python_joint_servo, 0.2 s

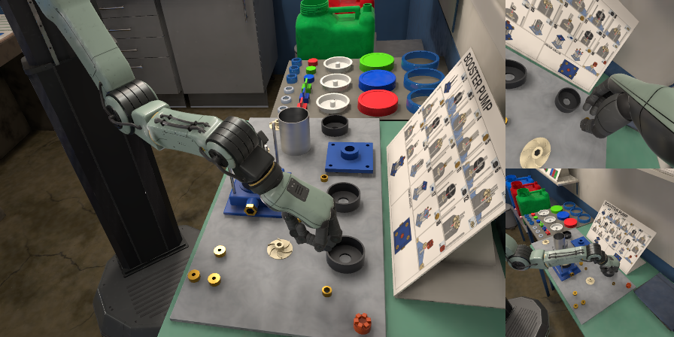R joints -16 29 74 16 -71 -26, 705 252 918, -1 0 -100, 75 66 -1, 19, tips 20 37 149, 31 75 150, 8 75 149, -13 49 80. Torso joints 730. Base. Camera 1186 -53 1548, -73 31 -61, 48 87 -13
arm.servo_j([-0.279, 0.504, 1.299, 0.277, -1.231, -0.454])
arm.gripper.move(0.019)
arm.move_thumb(0.020, 0.037, 0.149)
arm.move_index(0.031, 0.075, 0.150)
arm.move_middle(0.008, 0.075, 0.149)
arm.move_ring(-0.013, 0.049, 0.080)
torso.move(0.730)
base.move(0.000, 0.000, 0.000)

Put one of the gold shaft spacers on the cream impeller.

arm.servo_j([-0.260, 0.589, 1.095, 0.295, -1.108, -0.505])
arm.move_ring(-0.013, 0.049, 0.079)
